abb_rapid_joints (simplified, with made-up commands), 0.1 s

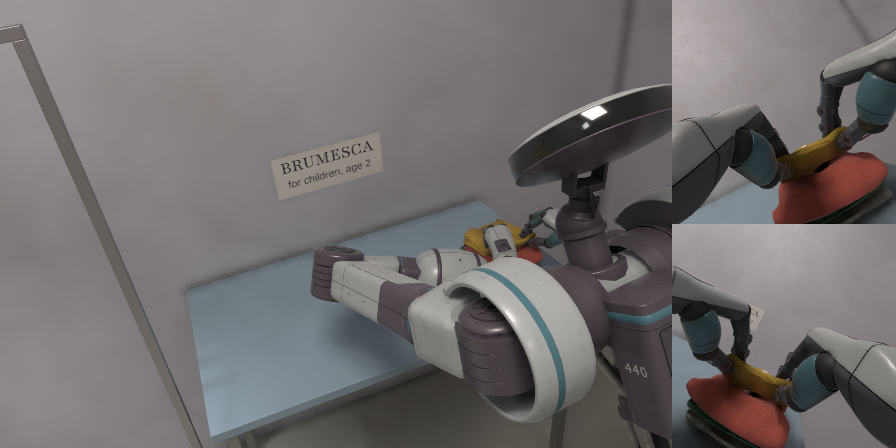R joints 98 89 -110 134 -54 -47 133, 595 -333 115, 72 21 -66, 67 2 74, 3, tips 23 44 154, 32 68 156, 6 67 156. L joints 105 13 -113 120 -20 -92 111, 615 -227 113, 68 -32 -66, -66 14 -74, 2, tips 20 -44 153, 27 -66 154, 7 -66 156. Torso joints 422. Base. Camera -385 609 1030, 80 -30 -53, -42 -90 -13
T_ROB_R: MoveAbsJ [97.6,89.4,-110.4,134.3,-54.3,-46.8,132.5], v10, fine, tool0;
T_ROB_R: g_MoveTo 3.0;
T_ROB_R: Set_thumb [22.7,43.9,153.7];
T_ROB_R: Set_index [32.1,67.5,156.0];
T_ROB_R: Set_middle [5.7,67.0,155.7];
T_ROB_L: MoveAbsJ [104.9,12.6,-112.6,119.9,-19.6,-91.7,111.5], v10, fine, tool0;
T_ROB_L: g_MoveTo 1.9;
T_ROB_L: Set_thumb [19.6,-43.8,153.4];
T_ROB_L: Set_index [26.8,-66.1,154.5];
T_ROB_L: Set_middle [6.7,-66.2,155.9];
Set_torso [421.5];
Set_base [0.0,0.0,0.0];

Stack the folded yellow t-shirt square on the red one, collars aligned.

T_ROB_R: MoveAbsJ [97.4,89.5,-110.5,134.2,-55.3,-46.8,133.1], v10, fine, tool0;
T_ROB_R: g_MoveTo 0.0;
T_ROB_R: Set_thumb [26.0,79.4,138.6];
T_ROB_R: Set_index [28.3,42.6,144.5];
T_ROB_R: Set_middle [6.7,53.4,148.5];
T_ROB_L: MoveAbsJ [104.8,12.6,-112.8,119.9,-20.1,-91.9,111.6], v10, fine, tool0;
T_ROB_L: g_MoveTo 0.0;
T_ROB_L: Set_thumb [25.2,-78.0,138.9];
T_ROB_L: Set_index [28.9,-44.4,144.5];
T_ROB_L: Set_middle [7.0,-52.4,148.7];
Set_base [-0.1,0.0,0.0];
